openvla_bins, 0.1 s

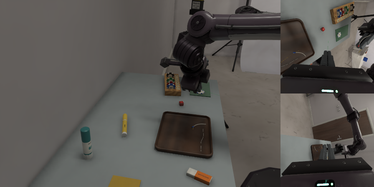R 253 -123 914, 23 58 -78, -15 -77 -61, 4. L 202 -20 815, 33 44 83, 40 -87 30, 1. Camera 462, 0 -90 -44

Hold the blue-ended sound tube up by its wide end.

121 135 121 128 129 128 13 132 126 125 133 133 130 11
